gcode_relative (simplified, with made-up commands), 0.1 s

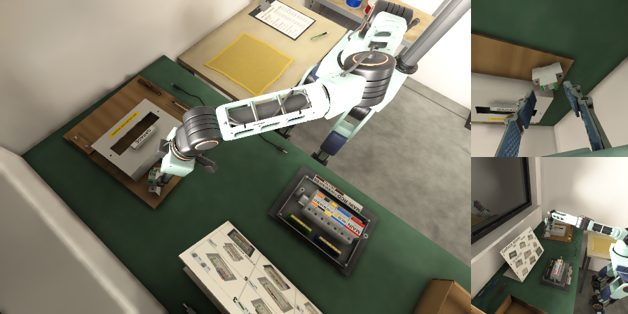R 762 -241 142, 29 -39 -87, 80 60 0, 58. Base. Camera 830 46 755, -36 -23 -91, -63 77 6

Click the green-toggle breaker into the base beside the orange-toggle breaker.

G91 G1 X0.4 Y-0.7 Z-0.7
